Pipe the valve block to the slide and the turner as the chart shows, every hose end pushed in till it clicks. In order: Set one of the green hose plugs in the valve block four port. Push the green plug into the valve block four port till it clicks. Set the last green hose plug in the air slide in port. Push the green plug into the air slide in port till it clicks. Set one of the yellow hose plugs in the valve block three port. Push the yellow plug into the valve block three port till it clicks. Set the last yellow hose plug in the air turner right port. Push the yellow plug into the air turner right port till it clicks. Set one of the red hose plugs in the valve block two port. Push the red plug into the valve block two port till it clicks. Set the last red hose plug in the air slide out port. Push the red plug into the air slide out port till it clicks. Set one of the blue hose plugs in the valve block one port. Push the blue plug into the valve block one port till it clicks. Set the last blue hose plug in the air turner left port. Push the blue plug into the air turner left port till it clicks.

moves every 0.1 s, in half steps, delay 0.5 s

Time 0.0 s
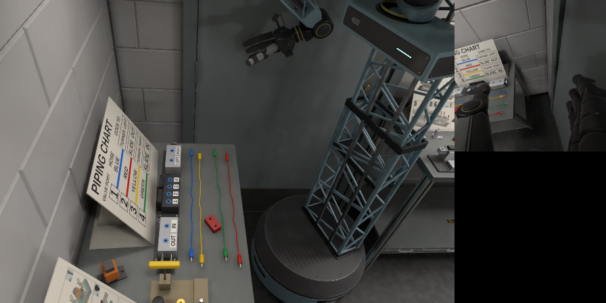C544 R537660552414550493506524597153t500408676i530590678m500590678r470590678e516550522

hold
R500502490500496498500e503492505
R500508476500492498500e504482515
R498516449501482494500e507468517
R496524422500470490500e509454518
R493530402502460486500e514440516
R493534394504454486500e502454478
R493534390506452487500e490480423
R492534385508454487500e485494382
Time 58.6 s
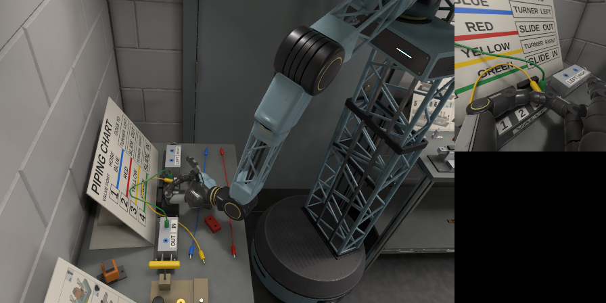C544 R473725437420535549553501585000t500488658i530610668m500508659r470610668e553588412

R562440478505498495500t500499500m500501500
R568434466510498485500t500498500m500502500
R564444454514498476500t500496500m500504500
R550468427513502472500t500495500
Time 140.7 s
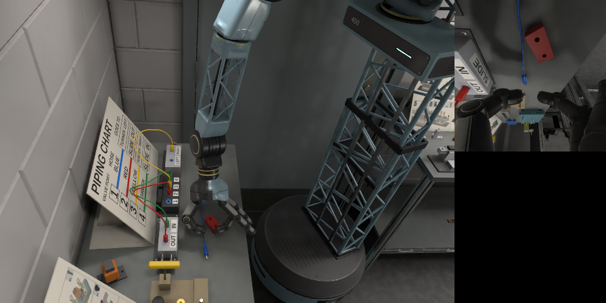C544 R508724392509587451599495510024t500476658i530625657m500523660r470623658e527553444

R495542481500520498500
R497536491500510500500
R498532500
R500530502
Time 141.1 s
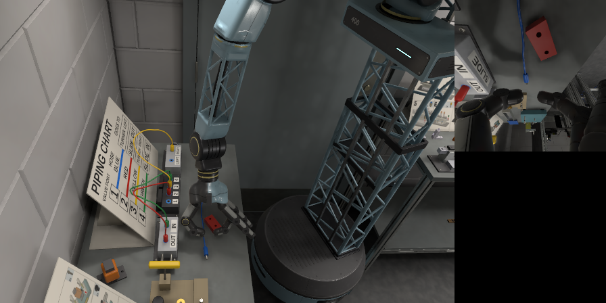C544 R507725389508586450600495507024t500476658i530625657m500523660r470623658e527555443

R500526502
R500520500
hold
R500504500
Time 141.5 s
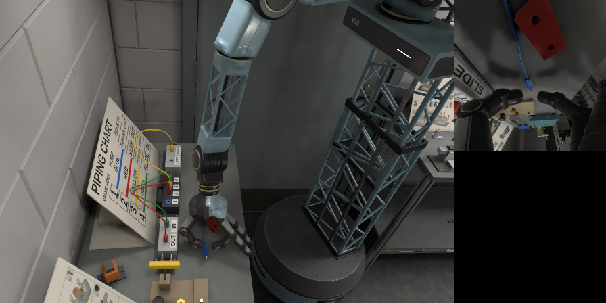C544 R506734384503587450600493494024t500476658i530625657m500523660r470623658e528563442

hold
Rt500499501
Rt500502501m500498500
Rt500506501m500495500
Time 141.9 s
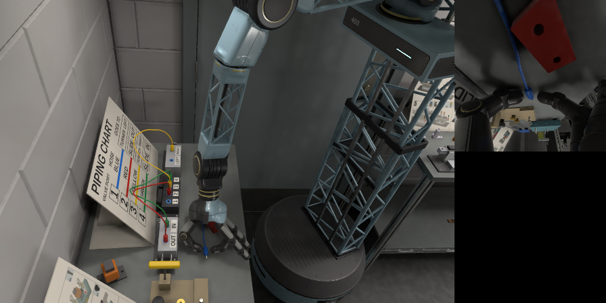C544 R506739384503587450600494494024t500476658i530625657m500523660r470623658e528568442

Rt500505501
Rm500495500
Rt500503500m500495500
Rm500495500
Rt500503500m500495500
Rt500498501m500499500
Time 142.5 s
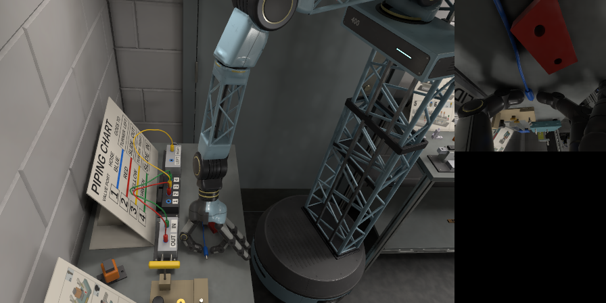C544 R506739384502587450600494494018t500479657i530625656m500520660r470623658e528569442

Rt500502499i500497503m500494497r500500499
Rt500506497i500493506m500488493r500496503
R500502500t500509495m500484490r500493506
R500496500i500493506m500486491r500493506
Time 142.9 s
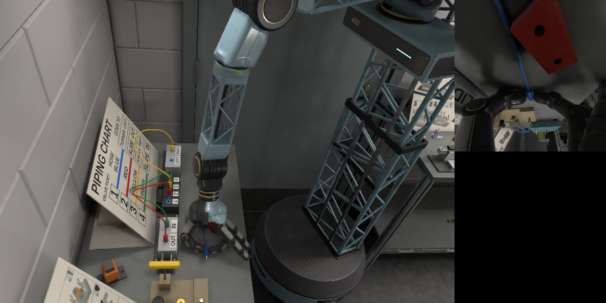C544 R506739384502587450600494494010t500482657i530625656m500515660r470623658e528569442

R498490500t500510495i500493506m500484491r500494504
R498480500i500492506r500495504
R498470500t500511495i500492506r500495503
R498446502509500508500t500508496i500492506m500489494r500494504
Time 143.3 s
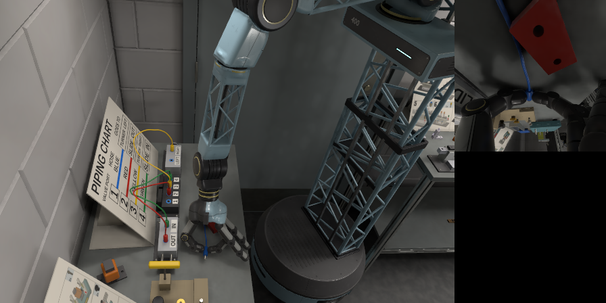C544 R506739384503587450600493494007t500482657i530624657m500513659r470618663e528569442

R498426502518500515500t500505498i500492505m500493497e527406456
R497424504527498521500i500492505m500492496r500495503e553396423
R494434509537494524500t500506497i500492505m500490495r500497501e569408410
R487446516541492525500t500507496i500492505m500488493e572426414
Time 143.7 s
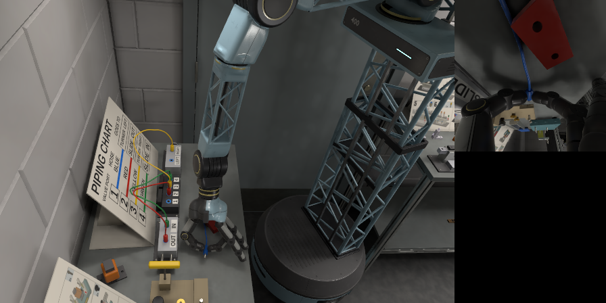C544 R506736384502587450600493494007t500483657i530616664m500512660r470610668e527567442

R480454523543492523500t500508495i500492505m500487492r500498501e564444431
R477464529543492521500t500509494i500494503m500485491r500495502e541462460
R477470529544490519500t500510494m500484490e521478481
R471474530544488517500r500496502e507490495
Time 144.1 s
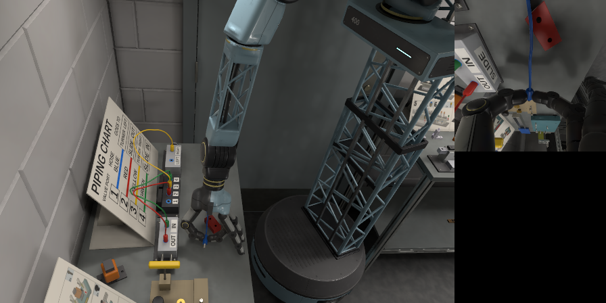C544 R505723385493592462600505494007t500483658i530607670m500513660r470604672e532550434

R475476528542488515500t500511494i500498501m500483490r500496502e503500496
R477484531543486513500i500497501e506510491
R475486530541484511500e511518482
R476488526539482508500e514522478
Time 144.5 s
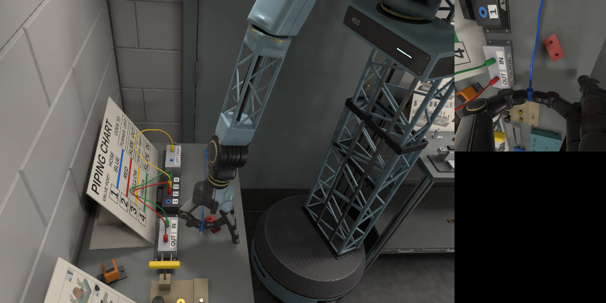C544 R501715391480597488598520504006t500483658i530598675m500513660r470600674e544538421

R476488526539482508500e516526474
R477490529539480510500e519532471
R475492530539480510500e523532469
R475492530539478510500
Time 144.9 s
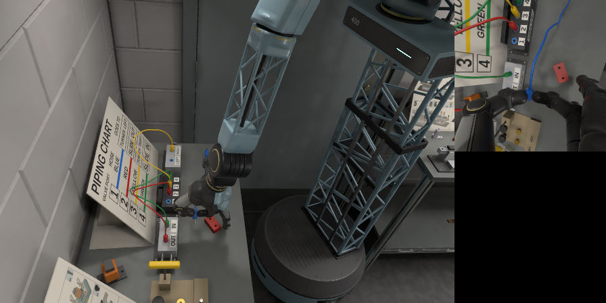C544 R496710398471594515594526521006t500483658i530596676m500513660r470595676e545537420

R473492530539476510500
R473496532541476511500
R468496533541476513500
R468504535539476512500
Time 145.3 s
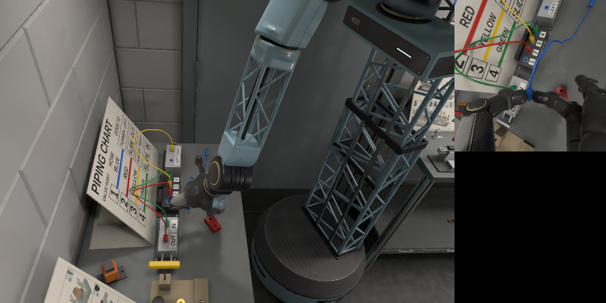C544 R491707405462586535589522541006t500483658i530595676m500513660r470595676e548542416

R463512539538476514500
R461528538534478516500
R462542534530482515500
R469542527518488511500
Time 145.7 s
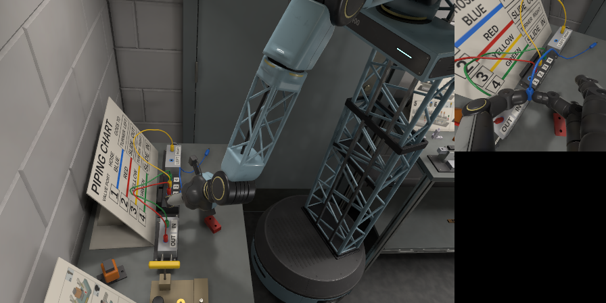C544 R485706412451571550579513560006t500483658i530595676m500513660r470595676e553549410

R479532519
R489516508
R495506503t500510494m500485491r500499500
Rt500506497i500499500m500490495
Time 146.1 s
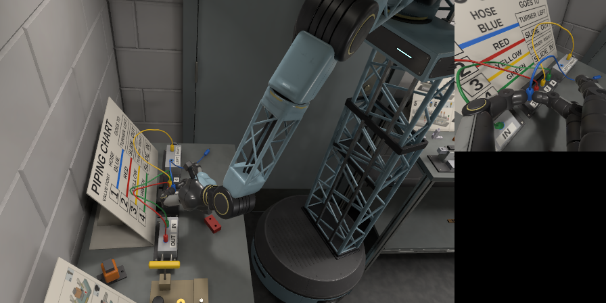C544 R477709420437553557568502573006t500483658i530595676m500513660r470595676e558563404

Rt500505497m500492496
R500504500
R500522500e504528499
R500540500502500502500i500501500e508550501
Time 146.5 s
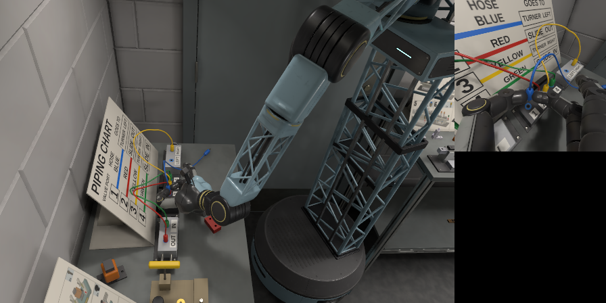C544 R473714423433548557565500576006t500483658i530595676m500513660r470595676e559575404

R500538498e506548503
R500524498e504528503
R500514500
R500512502
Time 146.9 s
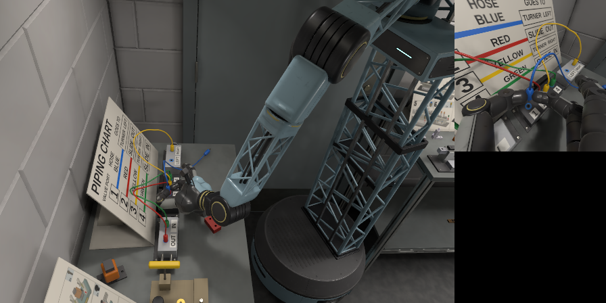C544 R473715423433548557565501576006t500483658i530593676m500513660r470594677e559575404

R500510500
R500508500
R500506500t500506497m500490495r500501500
Rt500507497m500488494
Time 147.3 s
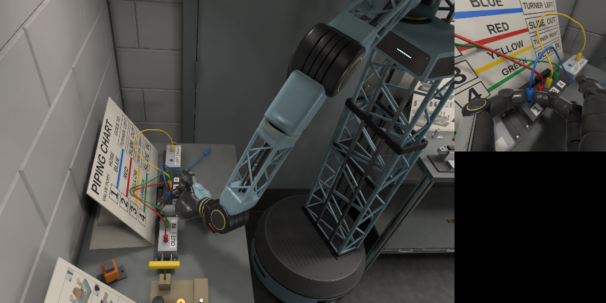C544 R473722423433546558565501576006t500483658i530595676m500513660r470594677e560583405

Rt500508496m500487493
Rt500509495m500485491
Rt500510494m500483490
Rt500513493i500501499m500479487r500501499
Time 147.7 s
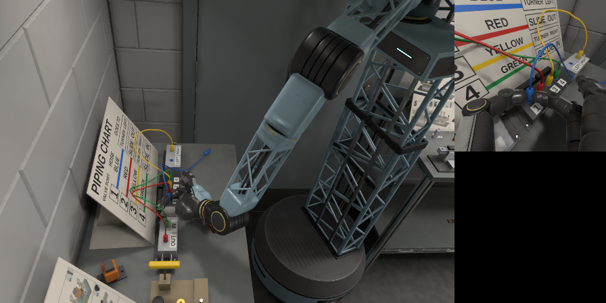C544 R473724423433546557565501576007t500483658i530595676m500513660r470594677e560585405

R500510500t500519488i500502499m500470478r500502499
R500516500t500520487i500501499m500468477r500501499
R502518500m500468476
R502514500t500521486i500499501m500467476r500499500
R500510502
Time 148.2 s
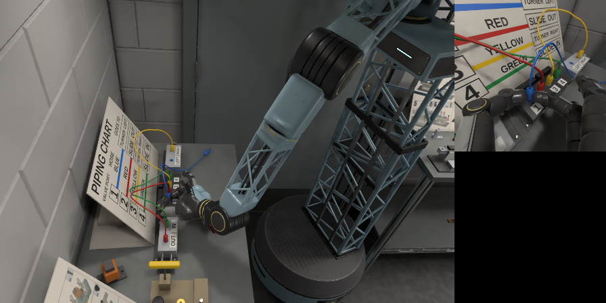C544 R473724423433547557565501576006t500483658i530595676m500513660r470595676e560586405

R500506502
R500504502
hold
hold
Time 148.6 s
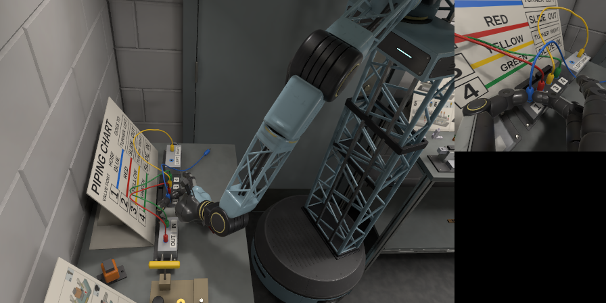C544 R473725422433546557565501576006t500484658i530595675m500513661r470596676e560587406

Rt500519487i500503498m500470478r500503499
Rt500510493i500514492m500483488r500513494
Rt500499498i500522487m500499497r500522488
Rt500495500i500521487m500505499r500521486
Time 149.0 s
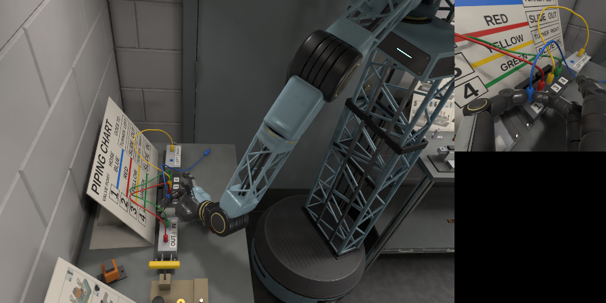C544 R473725422433547557565501576006t500484658i530595676m500513661r470595676e560587406

Rt500495500i500516489m500506500r500518486
Rt500495501i500511491m500507501
Rt500496500m500503500r500510491
Rt500497500m500501500r500508493
R500492502i500503497m500499500r500505496
R497478504r500504497
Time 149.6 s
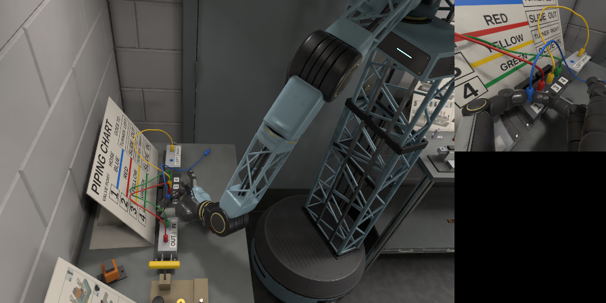C544 R473726423433547557565501576008t500483657i530614666m500514659r470615665e560587406

R493468503i500504496r500500499
R493468505t500501500
R495476505t500502500r500501499
Ri500504496r500503497
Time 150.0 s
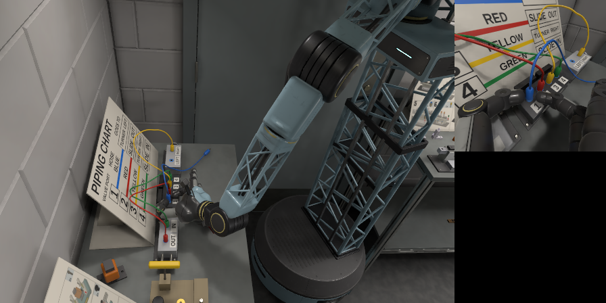C544 R473726423433547557565501576018t500478657i530622659m500519660r470622659e560588406

Rr500503497
Rr500504496
Rt500503500i500503497m500497500r500503497
Rt500504500m500495500r500504496
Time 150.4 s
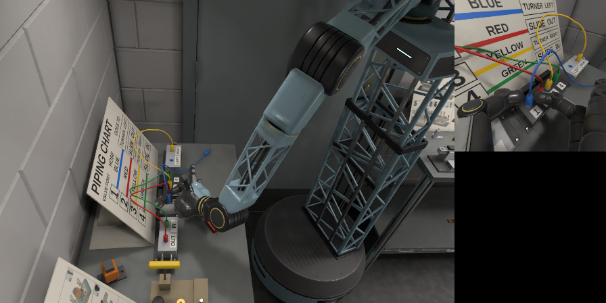C544 R472720423433547557565501576018t500477658i530622659m500518660r470622660e559582405

Rt500504500
Rt500504500m500495500
Rt500504500m500495500
Rm500495500
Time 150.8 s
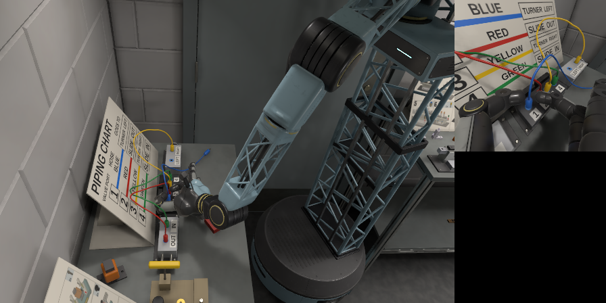C544 R472719424433547557565501576016t500479657i530622659m500518660r470620661e559581405

Rt500504500m500495500
Rt500504500m500495500
Rt500504500m500495500
Rt500502499m500497499
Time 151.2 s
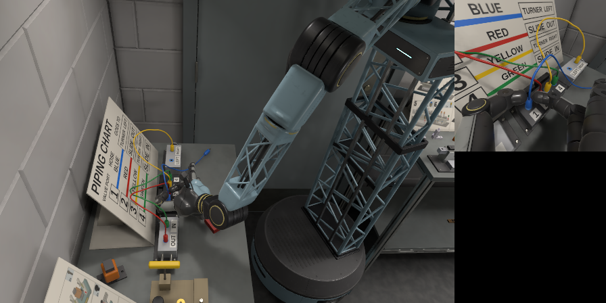C544 R472719424433547557565501576008t500483657i530621660m500514660r470620661e559581405

Rt500508495i500502498m500487492r500503497
Rt500516489i500498501m500476482r500499500
Rt500521485i500495504m500468474r500496503
Ri500493505m500470477r500495504
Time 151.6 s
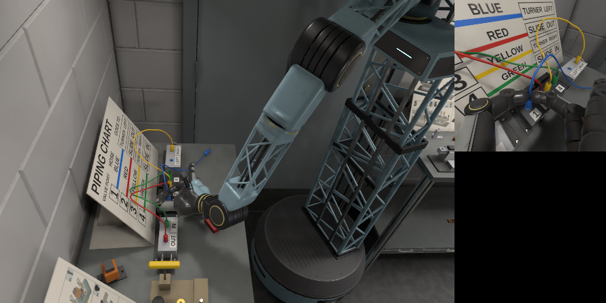C544 R472719424433547557565501576000t500486658i530621660m500510661r470620661e559581405

R500502500t500517489i500494504m500474480r500496503
R500508500t500514492i500495504m500478485r500495503
R500514500t500510494i500496502m500483489r500494504
R500520500t500509495i500499500m500484490r500497502
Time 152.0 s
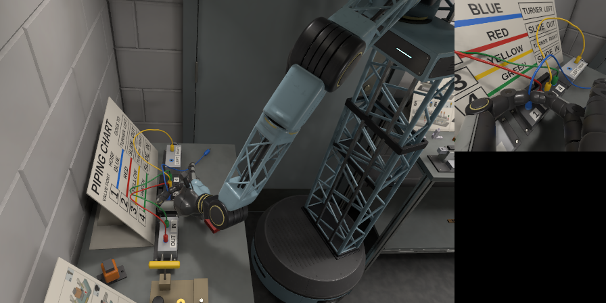C544 R472719424433547557565501576000t500488658i530619662m500507659r470618663e559581405

R502526502t500512493i500500499m500481487r500502499
R504530503t500514492i500496502m500477485
R506530503t500516491i500495503m500475483r500503498
R506530503502500498500t500517489i500493503m500472480
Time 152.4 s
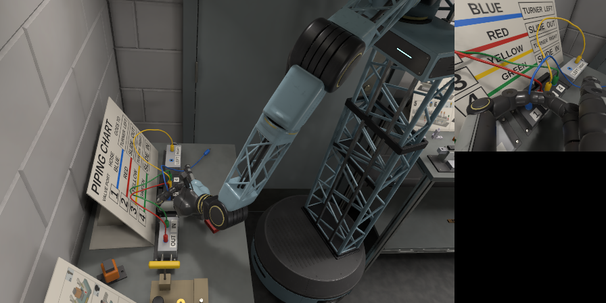C544 R472719424433546557565501576000t500489656i530606671m500505658r470609670e559581405

Rt500518489i500496502m500471479
R506530503
Ri500496501
R506532503i500497501
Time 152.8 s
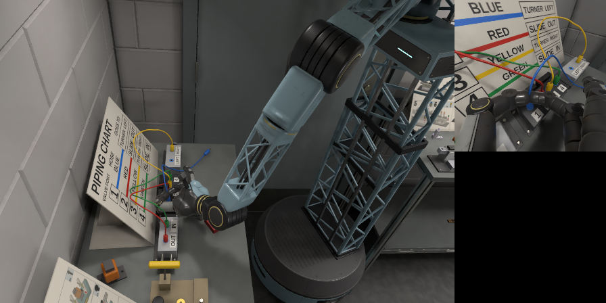C544 R471720423432546557565502576000t500489656i530604672m500506658r470606672e558582406

R506536503i500497501r500499500
R506538503
Rr500499501
Rr500495502
Rr500496502
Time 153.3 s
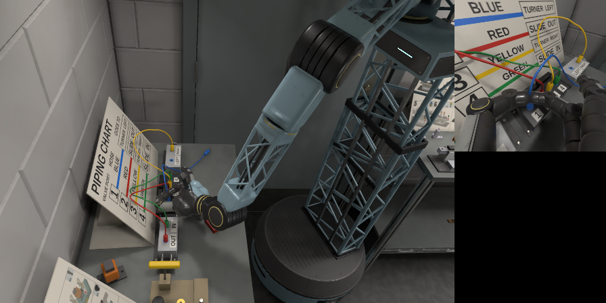C544 R471720423432546557565502576000t500489656i530596676m500506658r470607671e558583406

Rr500501499
R508530503
R509518506
R509514506
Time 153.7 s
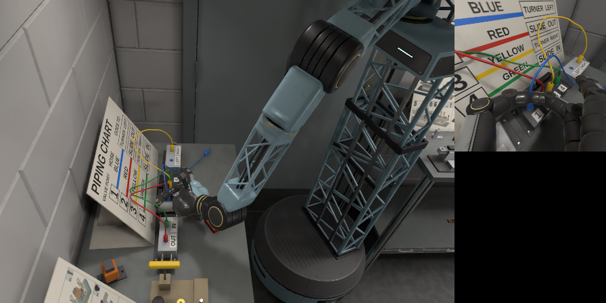C544 R471720423432546557565502576000t500490655i530595676m500506657r470607671e558583406

R507518505
R505522505
R505528505e510526500
R505530505
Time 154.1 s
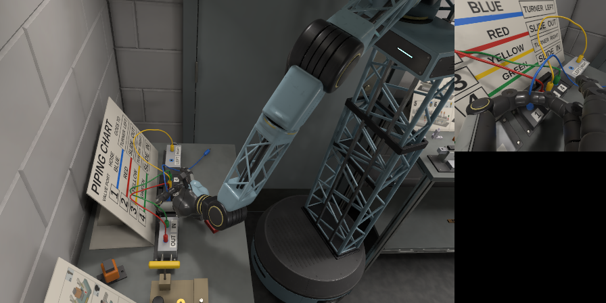C544 R471720424432547557565502576000t500489655i530595676m500506657r470602674e558582406

hold
hold
hold
R504508503t500517489m500472479r500506496
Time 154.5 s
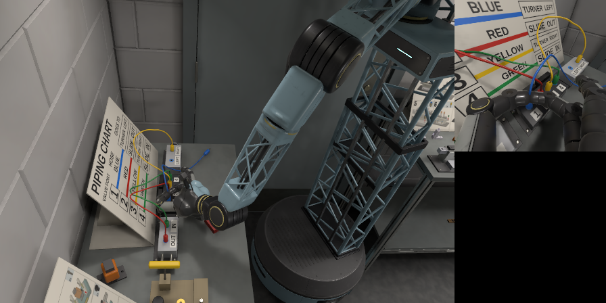C544 R471720424432546557565501576000t500490655i530595676m500506658r470603674e558582406

R502496498t500511493i500508496m500480487r500510494
R511488492t500500499i500520489m500498497r500517488
R525478482t500491502i500520488m500511502r500513490
R546456477503496496500t500490502i500516489m500513502r500514488
R561436475504490490500t500498501i500514489m500505501r500508493
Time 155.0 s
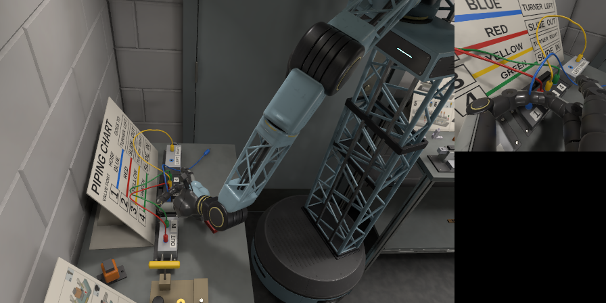C544 R471721424432546557565501576000t500489656i530595676m500506658r470603674e559583405

R559438497505480479500t500499501i500510492m500503501r500507494
R549450522507470469500t500498500m500503500
R536466550506466462500t500493500i500503498m500506500e499396504
R530480566502468460500m500506500e487412516
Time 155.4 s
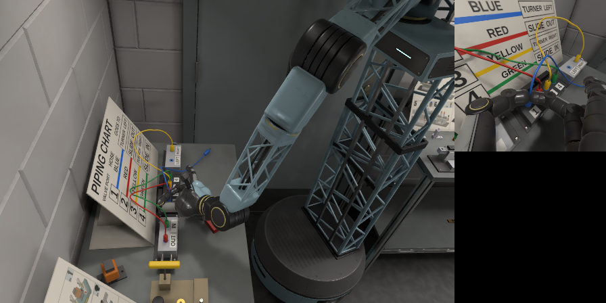C544 R474719423433547558565500576000t500486657i530610668m500509659r470616665e560580404

R523494573497472457500t500495500
R517500574493476456500
R513504573489480456500
R512504567486482459500e423440587
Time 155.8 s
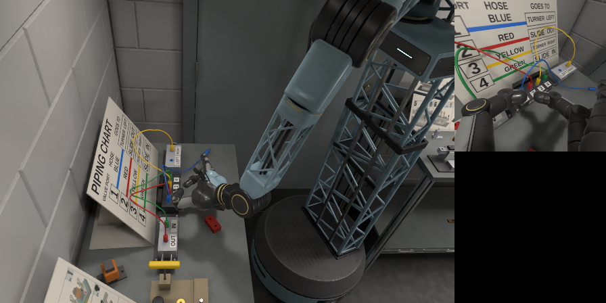C544 R485707421432554549553490584011t500482658i530623658m500516660r470624657e564560399

R509504560486484461500e419446600
R508504552487486466500e417454612
R504504549487486468500e420460619
R504506549485484467500e426470622
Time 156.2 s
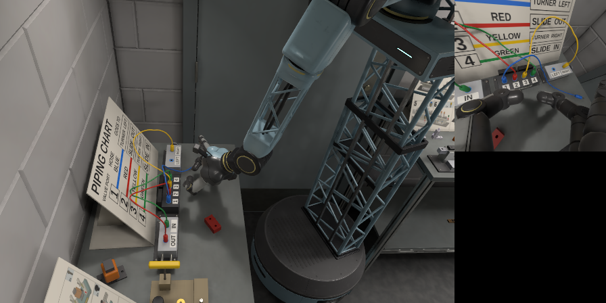C544 R490706434441573534528479594023t500476658i530625657m500522660r470624657e559543405

R504508553485482467500
R503508555487480466500
R504510563490476464500
R505510570490470460500
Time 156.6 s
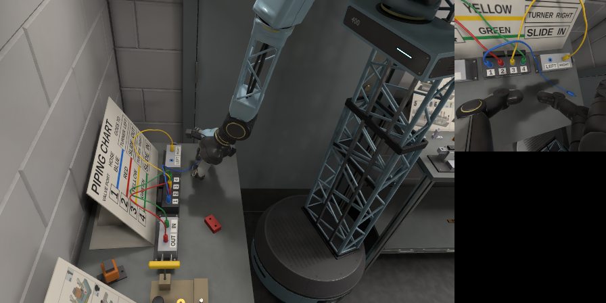C544 R493707447459589521511482598024t500476658i530625657m500522660r470624657e543532424

R504512576494464461500
R503516580498460463500e471526564
R506520578505456466500e478540537
R506520576509456467500e486544510
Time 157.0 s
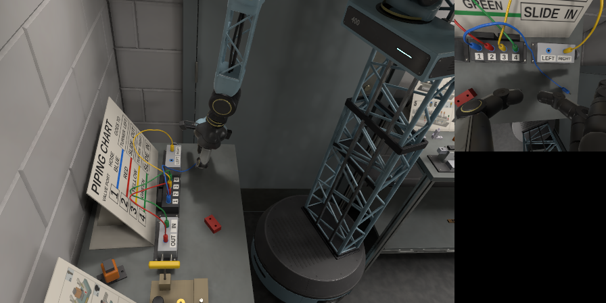C544 R495708458479597509495490599024t500476658i530625657m500522660r470624657e530527448

R506524576515456470500e493554483
R507534572519458473500
R506552554520460477500
R503564535519464481500
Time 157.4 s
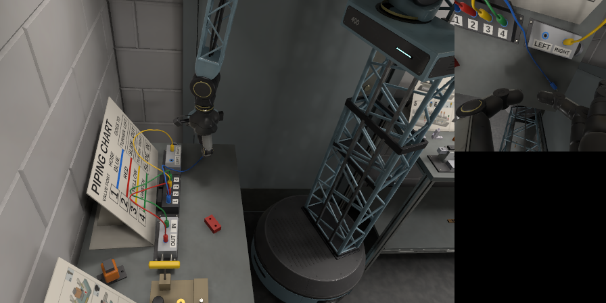C544 R497711473504600504468498595024t500476658i530625657m500522660r470624657e522530466

R501558516514476488500
R499542504509490493500
R498522500
hold
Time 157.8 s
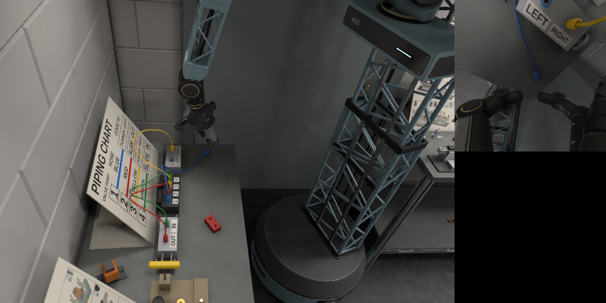C544 R500716489522596517440500580024t500476658i530625657m500522660r470624657e520541465

R500502498500498502500
hold
hold
R500512500500502500500
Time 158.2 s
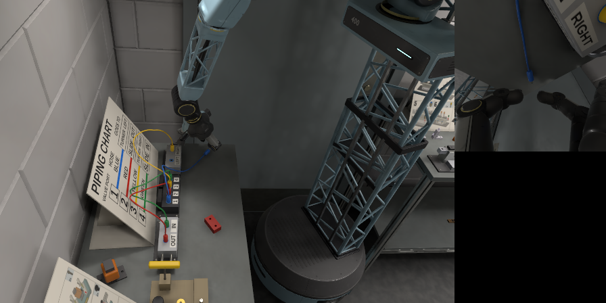C544 R500727494529591530427500568024t500476658i530625657m500522660r470624657e521557457

R500526500500504500500
R502534500
R500532500500502500500
R500530500
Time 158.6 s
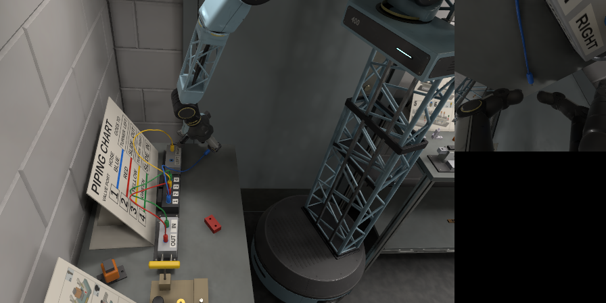C544 R500728494528591531426500567024t500476658i530625657m500522660r470624657e521558457

R500528500500502502500
R500524500
R502520500
R500510500
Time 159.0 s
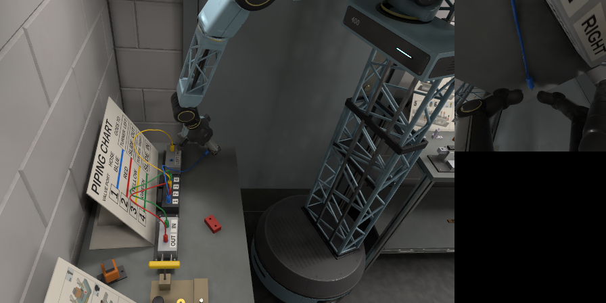C544 R500733494529591531427500569024t500476658i530625657m500522660r470624657e521563457

R500504500i500499501
hold
Rm500501500
Rt500502500i500500499m500499500
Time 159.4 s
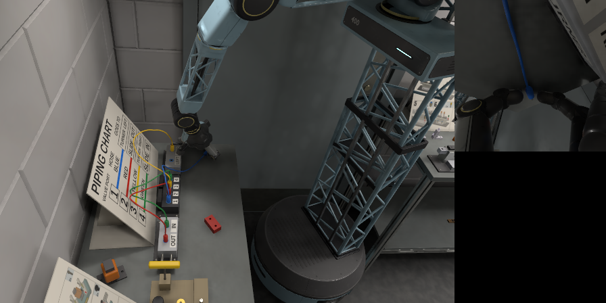C544 R500739494529591530428499570024t500476658i530625657m500522660r470624657e521569458

Rt500505500m500495500
hold
Rt500504501i500501499
Rt500503501m500495501
hold
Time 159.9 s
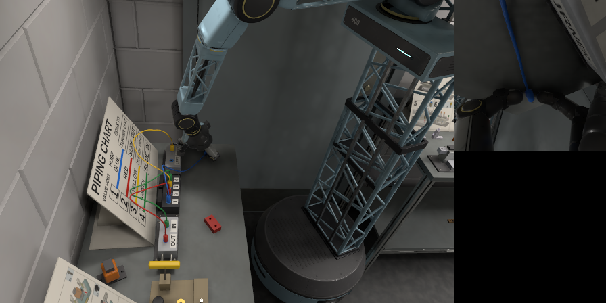C544 R500740494528591530428499570023t500476657i530625657m500522660r470624657e521570458

Rt500503500m500495500
Rt500500499i500501499m500497498
Rt500503497i500498502m500492495r500495504
Rt500507496i500494505m500486492r500493506
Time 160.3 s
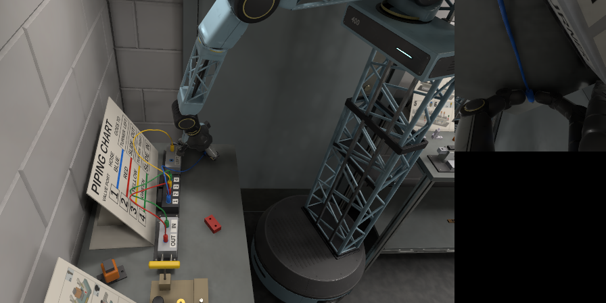C544 R500740494528591530428498570014t500480657i530623658m500517660r470624657e521570457

Rt500508496i500490508m500485492r500493506
R502496498t500510496m500485492r500492506
R502490498i500492506r500492506
R502480498i500492506r500492506
